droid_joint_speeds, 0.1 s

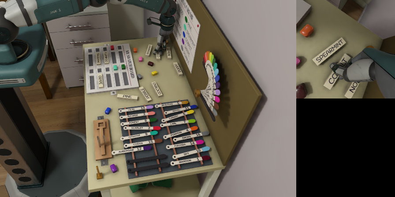R joints -24 78 42 60 -56, 648 239 811, -10 -59 -80, 13 79 -60, 0, tips 52 51 115, 21 46 119, 5 40 64. Torso joints 675. Base. Camera 444 -781 1633, 9 66 -75, 99 -12 2

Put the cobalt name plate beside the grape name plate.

[0.00, 0.00, 0.00, 0.00, 0.00, 1.00, 0.010, -0.021, 0.001, 0.000, 0.000, 0.000, 0.000, 0.000, 0.000, 0.000, 0.000, 0.000, 0.00]
